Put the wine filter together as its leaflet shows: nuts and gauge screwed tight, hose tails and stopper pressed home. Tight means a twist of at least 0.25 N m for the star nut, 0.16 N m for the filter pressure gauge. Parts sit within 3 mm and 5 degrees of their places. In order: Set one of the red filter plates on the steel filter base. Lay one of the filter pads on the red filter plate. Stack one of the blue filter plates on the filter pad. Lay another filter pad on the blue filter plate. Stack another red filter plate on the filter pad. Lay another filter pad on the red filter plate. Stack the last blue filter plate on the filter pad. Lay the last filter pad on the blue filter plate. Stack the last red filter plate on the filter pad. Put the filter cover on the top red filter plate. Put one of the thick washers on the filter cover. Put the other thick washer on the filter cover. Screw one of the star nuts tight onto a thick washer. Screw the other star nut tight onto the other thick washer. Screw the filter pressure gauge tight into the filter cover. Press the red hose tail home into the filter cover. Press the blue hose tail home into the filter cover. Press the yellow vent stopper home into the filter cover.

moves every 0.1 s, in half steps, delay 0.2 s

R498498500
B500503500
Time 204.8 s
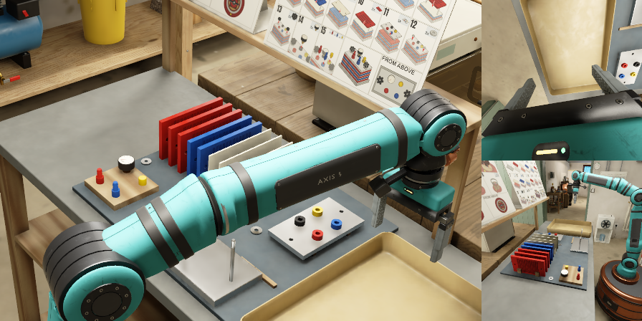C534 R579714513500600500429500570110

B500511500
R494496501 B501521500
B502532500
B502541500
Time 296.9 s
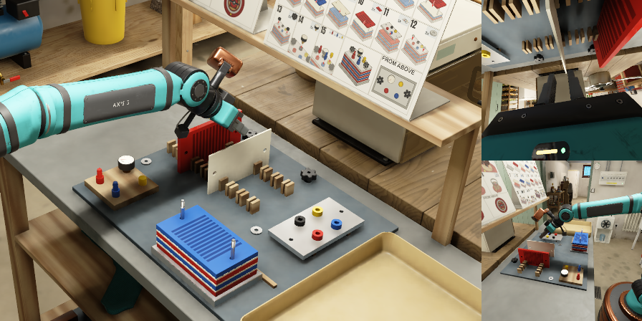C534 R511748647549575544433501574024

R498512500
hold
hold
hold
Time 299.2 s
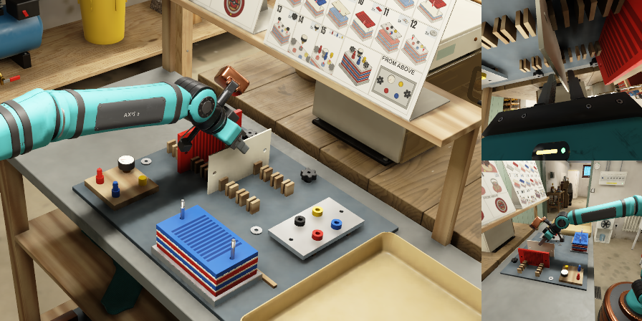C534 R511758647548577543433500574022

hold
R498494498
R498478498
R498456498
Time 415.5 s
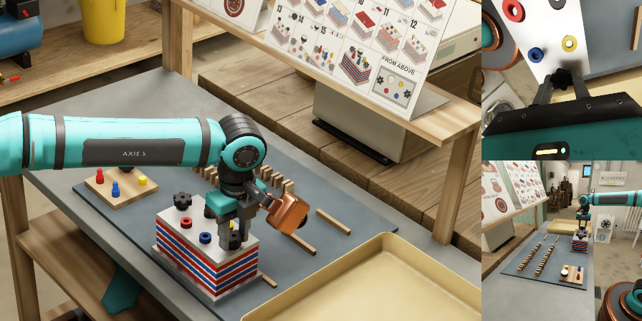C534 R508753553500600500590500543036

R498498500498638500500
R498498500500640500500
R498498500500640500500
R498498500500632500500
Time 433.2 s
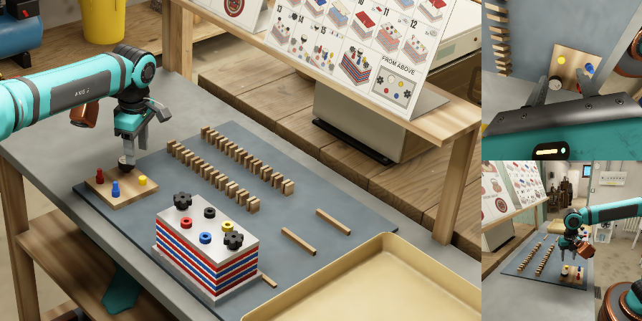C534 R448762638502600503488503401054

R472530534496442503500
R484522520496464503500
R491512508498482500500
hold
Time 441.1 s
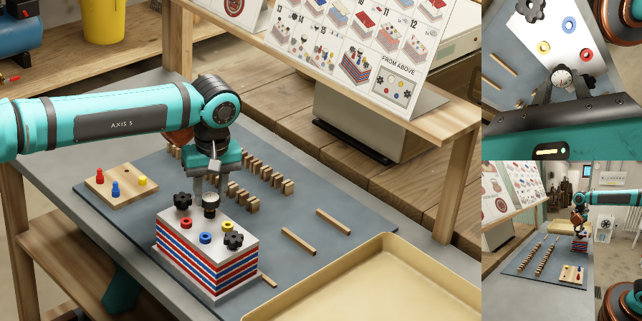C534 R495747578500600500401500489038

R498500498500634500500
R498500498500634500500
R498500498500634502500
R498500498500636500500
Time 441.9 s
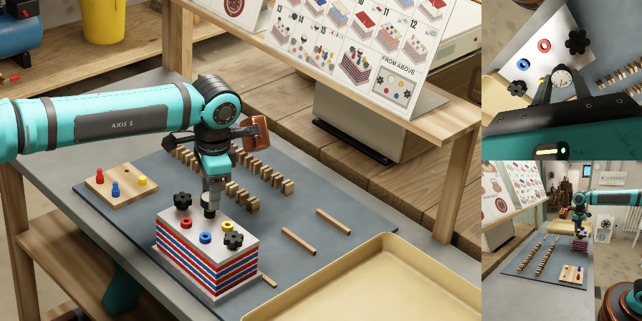C534 R495747577500600500489500599038

R496500499500634500500
R496500499500634500500
R496500499500634500500
R496500499500634500500
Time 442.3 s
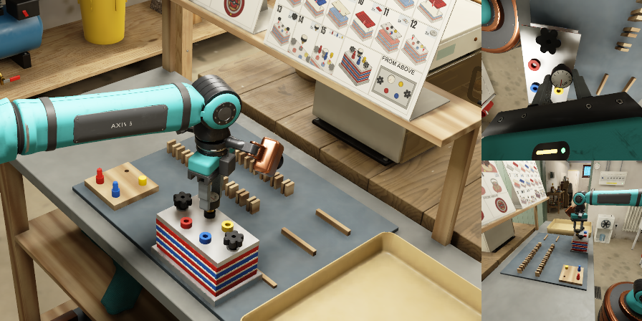C534 R495747577500600500570500572038

R496500499500634500500
R496500499500636500500
R496500499500636500500
R496500499500634500500
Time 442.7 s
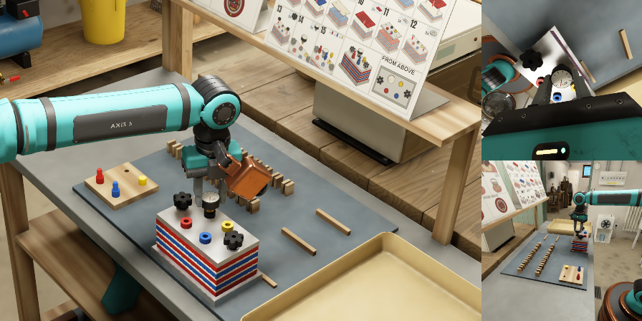C534 R495747577500600500599500511038

R496500501500634500500
R496500501500626500500
R496500501500592500500
R496500501500542500510
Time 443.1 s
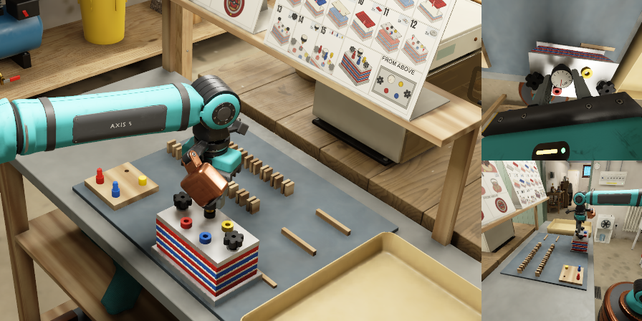C534 R495747577500600500579500438038

R498500500500474500500
R498500500500418500500
R498498498500384500500
R498498498500372500500
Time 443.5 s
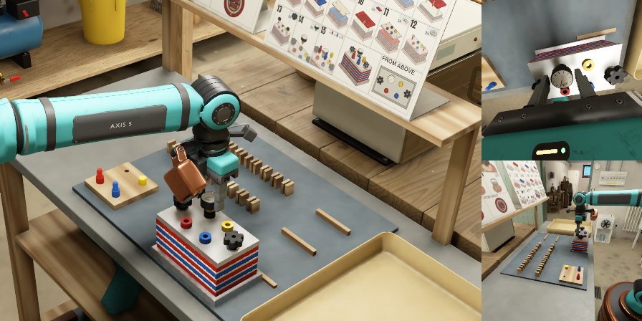C534 R495747577500600500578500438048

R498498498500368500500
R498498500500368500500
R498498500502368498500
R498496500502368498500
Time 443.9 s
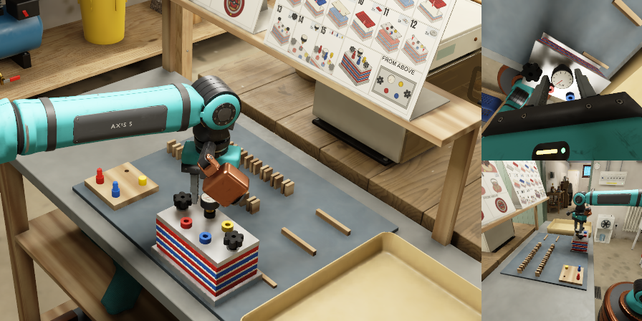C534 R495747577499600500600501509048

R498496498502366500500
R498498498500366500500
R498498498500366500500
R498498498502368500500
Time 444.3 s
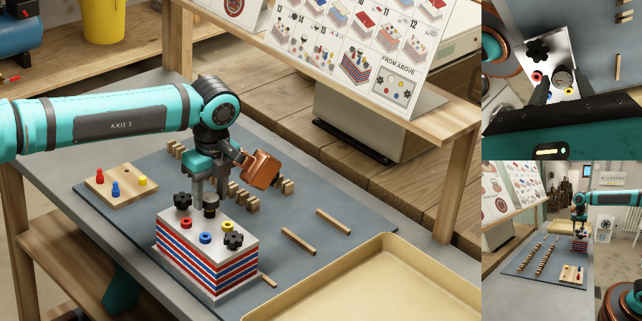C534 R495747577499600500564500577048

R498498498502368500500
R498498500502368500500
R498498500502368500500
R498498500500368500500
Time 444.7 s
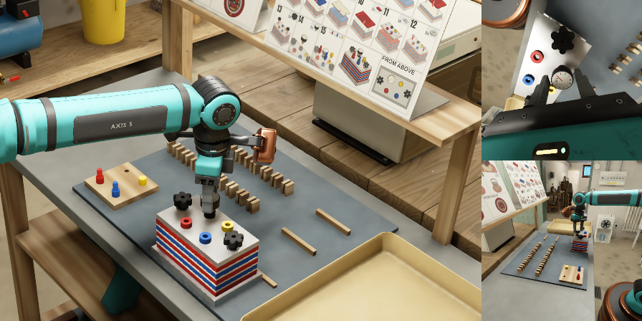C534 R495747577499600500482500598048

R498498498500366500500
R498498498500366500500
R498496498502366500500
R498496500502368500500
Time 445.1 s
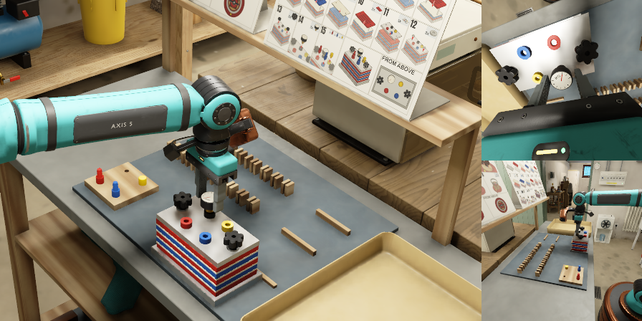C534 R495747577500600500418500557048

R500498500500368500500
R500498500500368500500
R498498500500368502500
R498498498500374502500
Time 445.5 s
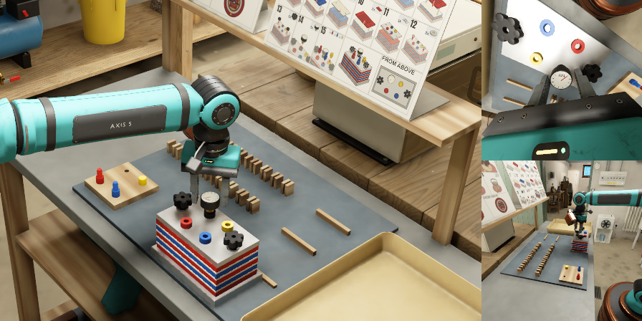C534 R495747578500600500400500493048

R498498498500410500500
R498498498500452500500
hold
hold
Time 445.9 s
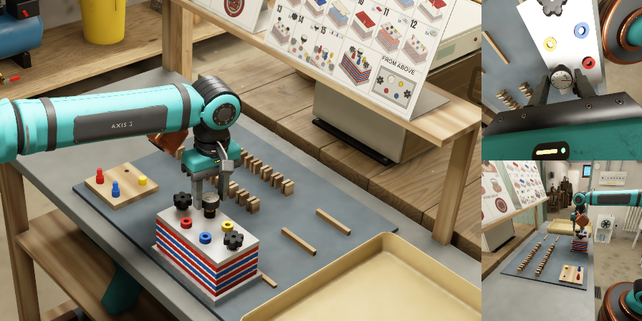C534 R495747577500600500420500439048

hold
hold
R498498500500544500485
R498498500500588500500
R498498498500620500500
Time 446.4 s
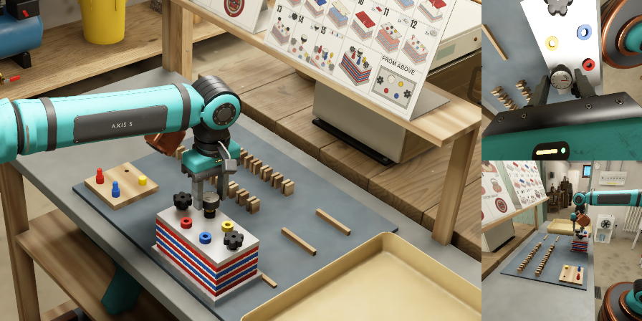C534 R495747578499600500418499442040

R498498498500630500500
R498498498500632500500
R498498498500634500493
R496498499500634500500
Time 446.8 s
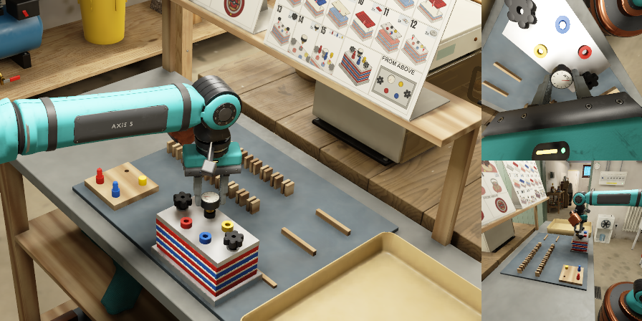C534 R495747578499600500401499511038

R496498499500634500500
R496498499500634500500
R496498499498634500500
R496498499500634500500
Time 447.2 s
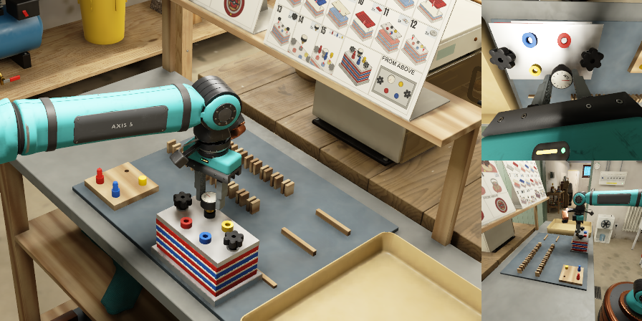C534 R495747578500600501430499571038

R496498499500632500500
R496498499500632500500
R496498499500632500500
R496498499500634502500
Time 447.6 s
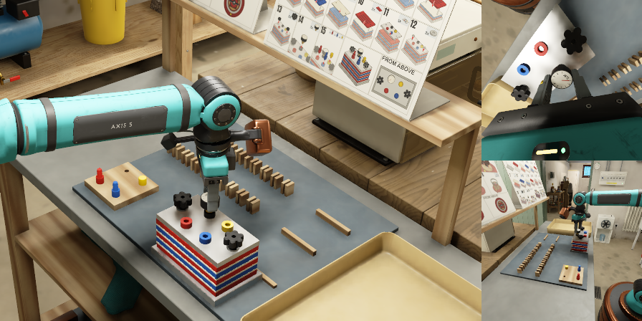C534 R495747577500600501500499600038

R496498501500634502500
R496498501500634502500
R496498501500634500500
R496498501500634500500
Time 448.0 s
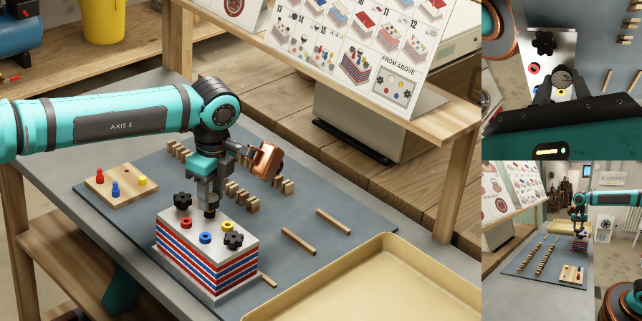C534 R495747577500600500571500571038

R496498501500634500500
R496498501500634500500
R496498501500632500500
R496498501500632500500
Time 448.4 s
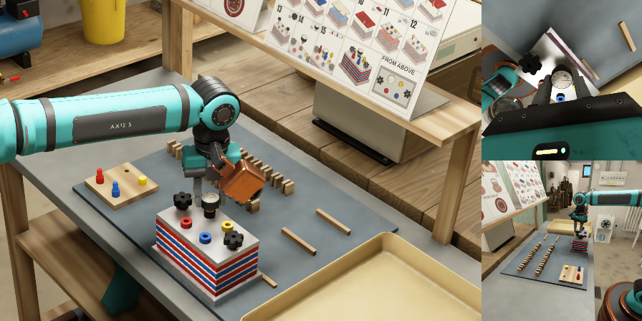C534 R495747577501600500600499490038

R498498500500626500500
R498498500500590500500
R498498500500542500510
R498498500500474500500
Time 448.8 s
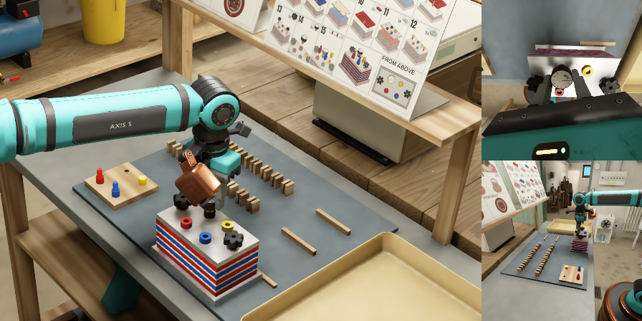C534 R495747577500600499569499428038

R498498500500418500500
R498498498500384500500
R498498498500372500500
R498498498500368500500
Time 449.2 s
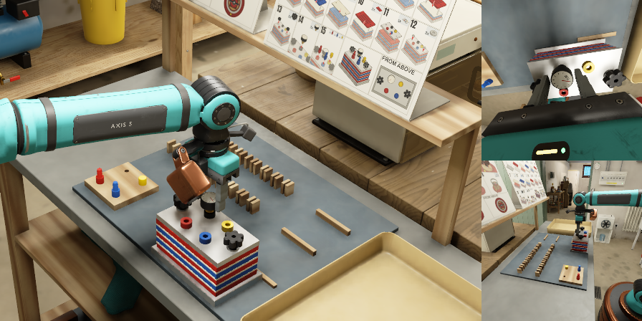C534 R495748578500600500583500444048

R498498500500366500500
R498498500500366500500
R498496500500368500500
R498496498502368500500
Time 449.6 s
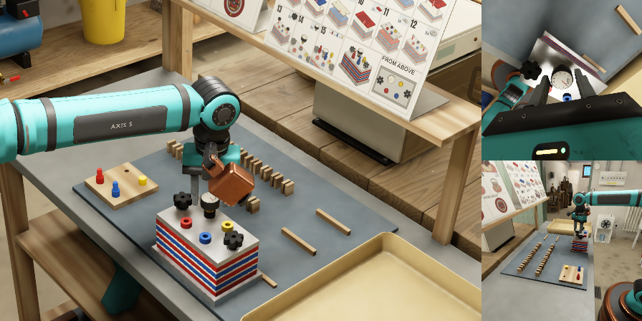C534 R495748578500600500598500518048

R498498498502368500500
R498498498502368500500
R498498498500366500500
R498498500500366500500
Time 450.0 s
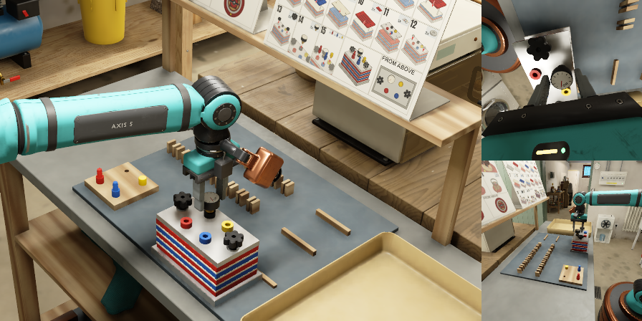C534 R495747577500600500557500582048

R498498500502366500500
R498498500502368500500
R498496498502368500500
R498496498500368500500
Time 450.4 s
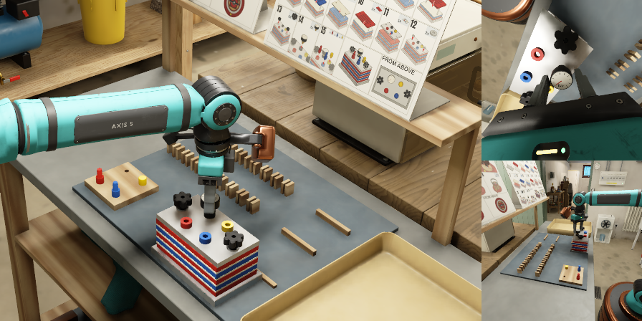C534 R495748578500600500473500596048

R498498498500368500500
R498498498500368500500
R498498498502368500500
R498498498500366502500
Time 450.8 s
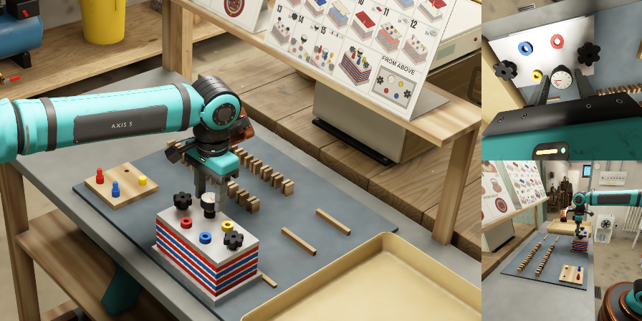C534 R495747578500600500413500549048

R498498498500366502500
R498498500500368500500
R498498500500374500500
R498498500500410500500
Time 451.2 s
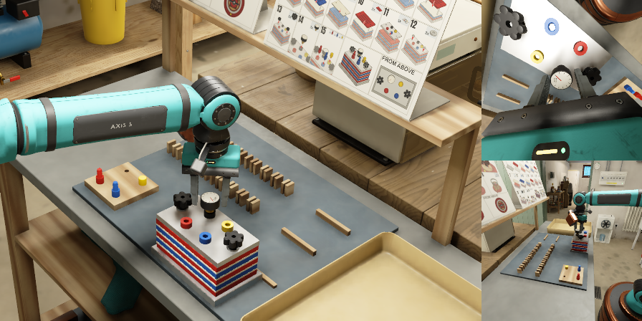C534 R495748577499600500401499483048

hold
hold
hold
R498496498
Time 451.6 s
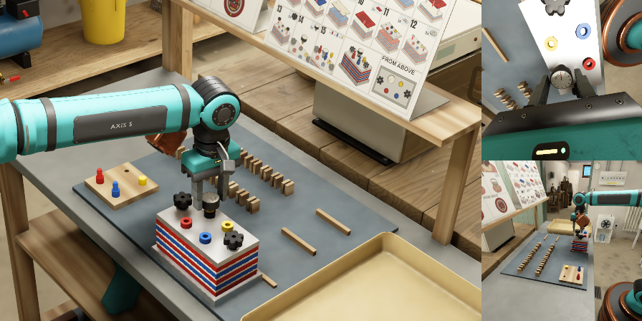C534 R495748578500600500421500439048

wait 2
R498498498500544500485
R498498498500586500500
R498498498500620500500
R498498498500630500500
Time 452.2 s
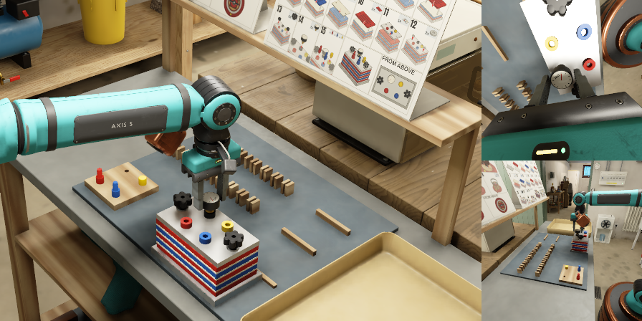C534 R495747578499600500410499456039

R498498498500634500492
R498498498500634500500
R496498499500634500500
R496498499500634500500
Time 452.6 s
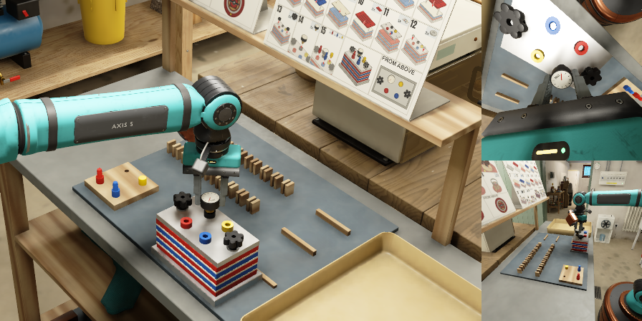C534 R495747578499600500402499521038

R496498499500634500500
R496498499500632500500
R496498499500632500500
R496498499500634500500
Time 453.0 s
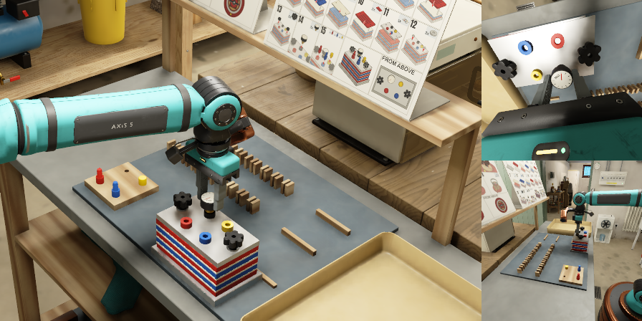C534 R495747578500600500445499584038

R496498499500634500500
R496498499500634500500
R496498501500634500500
R496498501500634500500
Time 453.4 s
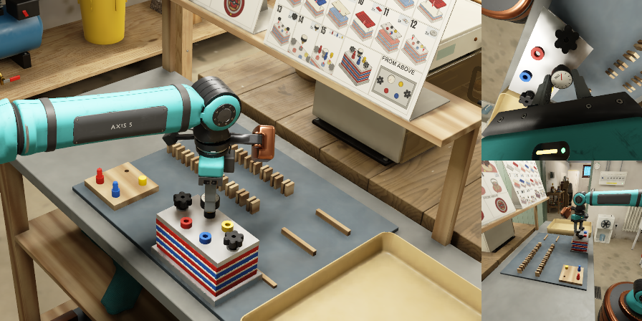C534 R495748577500600501520499598038

R496498501500634500500
R496498501500634500500
R496500501500634500500
R496500501500632500500
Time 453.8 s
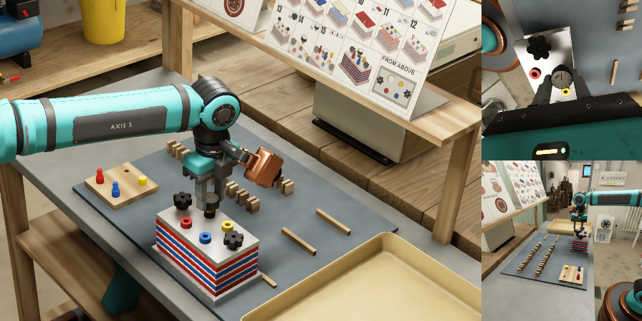C534 R495748577500600500583500555038

R496500501500632500500
R496500501500634500500
R498500500500634500500
R498500500500626500500
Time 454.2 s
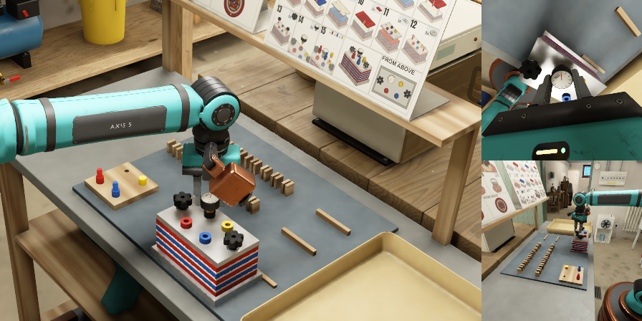C534 R495748577501600500598499481038

R498500500500590500500
R498498500500542500510
R498498500500474500500
R498498500500418500500
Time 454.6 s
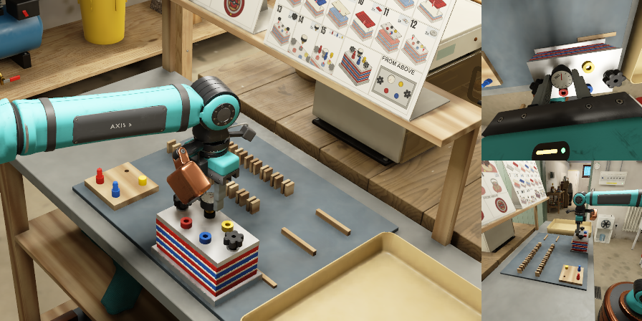C534 R495748577500600500565499424048

R498498498500384500500
R498498498500372500500
R498498498500368500500
R498498498500366500500
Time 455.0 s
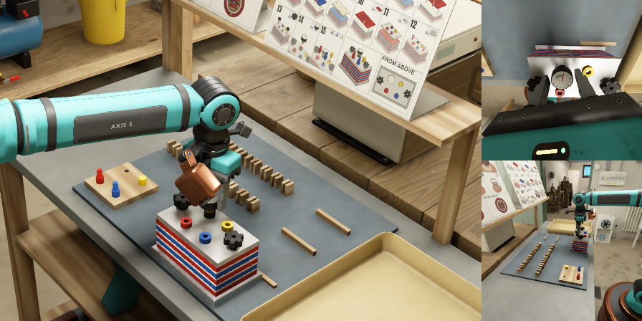C534 R495748577500600500595500470048

R498498500500366500500
R498498500502368500500
R498498500502368500500
R498498498502368500500
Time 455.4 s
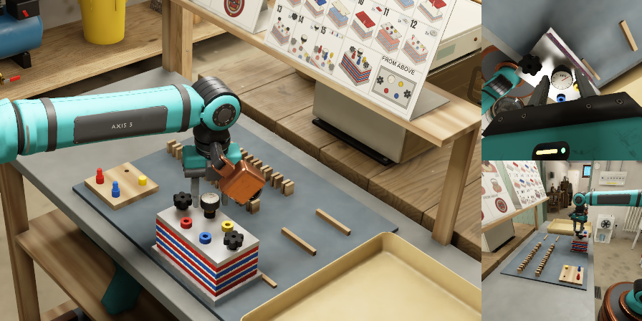C534 R495748578500600500593500537048

R498496498500368500500
R498496498500368500500
R498498498502366500500
R498498498502366500500
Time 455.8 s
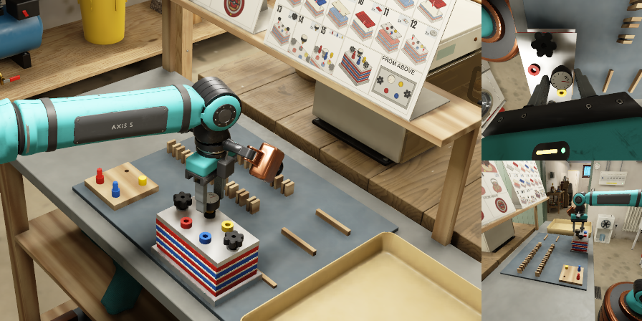C534 R495748578499600500540500592048

R498498498502366500500
R498498500502368500500
R498498500502368500500
R498498500500368500500
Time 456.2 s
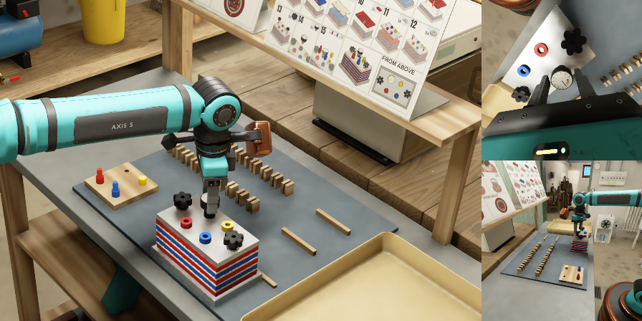C534 R495748577499600500455500589048

R498498498500368500500
R498498498500368500500
R498498498500368500500
R498496498500366500500
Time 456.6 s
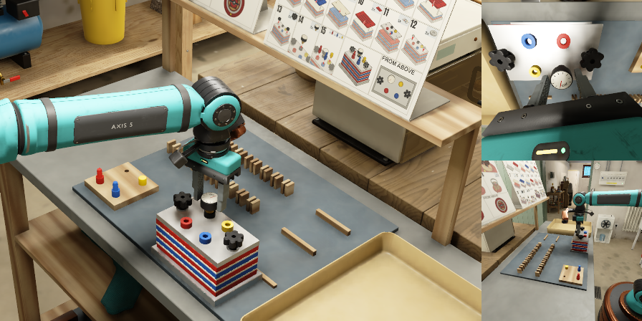C534 R495748578500600500409500541048

R498496498500366502500
R498498500500374502500
R498498500500410502500
hold
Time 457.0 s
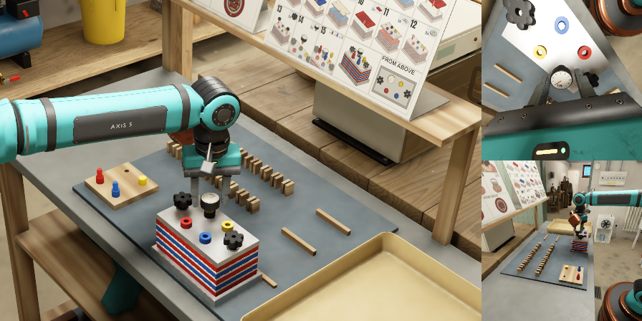C534 R495748577499600500410499456048

R498498498500484500500
hold
hold
hold
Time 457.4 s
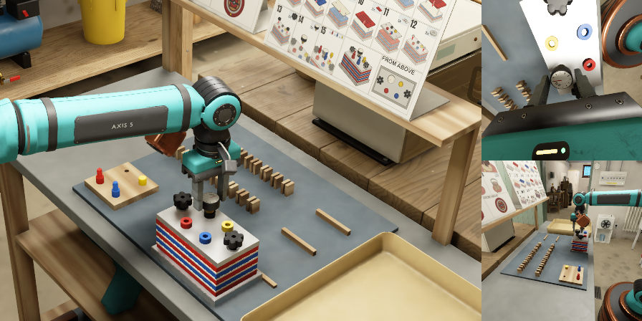C534 R495748578499600500421499438048

R498498500500542500485
R498498500500584500500
R498498500500616500500
R498498498500626500500
